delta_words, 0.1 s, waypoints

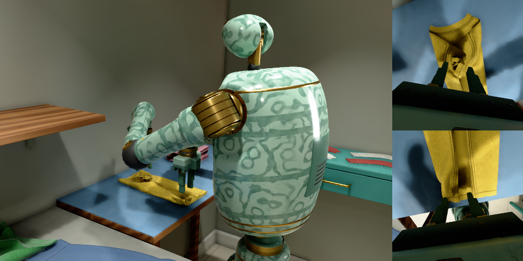R -16 511 1186, -1 100 0, 52 1 85, 43. L -187 492 1330, 1 100 0, 88 0 48, 43. Base. Camera 566, 1 25 97, 100 -4 0

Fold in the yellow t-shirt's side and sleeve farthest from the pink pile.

R right 0 tipaway 0 close 3 L right 0 ccw 5 B500500500
